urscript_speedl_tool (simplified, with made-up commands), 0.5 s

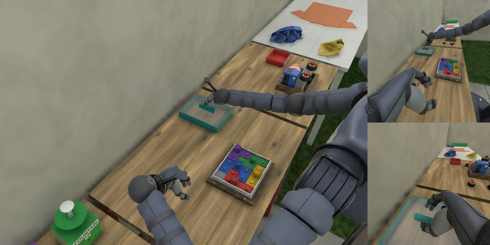R 143 952 1210, -48 82 32, 55 0 84, 36, tips 15 22 124, 24 72 125, 6 72 125, -10 40 66, -22 39 60. L 21 790 551, 53 84 2, 3 0 -100, 34, tips 15 -22 124, 24 -71 125, 6 -71 125, -10 -41 65, -22 -39 60. Base. Camera 1054, 1 67 74, 100 -2 0

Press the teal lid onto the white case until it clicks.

right: speedl(in_tool([-0.028, 0.001, 0.040, 0.00, 0.02, 0.00]), a=5)
right: rq_move(197)
right: set_thumb([0.002, 0.022, -0.004])
right: set_index([0.000, -0.011, -0.002])
right: set_middle([0.000, -0.012, -0.002])
right: set_ring([0.000, 0.000, -0.004])
right: set_little([0.002, 0.000, -0.004])
left: speedl(in_tool([0.000, 0.000, 0.000, 0.00, 0.00, 0.00]), a=5)
left: rq_move(165)
left: set_thumb([0.000, 0.000, 0.000])
left: set_index([0.000, 0.000, 0.000])
left: set_middle([0.000, 0.000, 0.000])
left: set_ring([0.000, 0.000, 0.000])
left: set_little([0.000, 0.000, 0.000])
set_base([0.000, 0.000, 0.000])
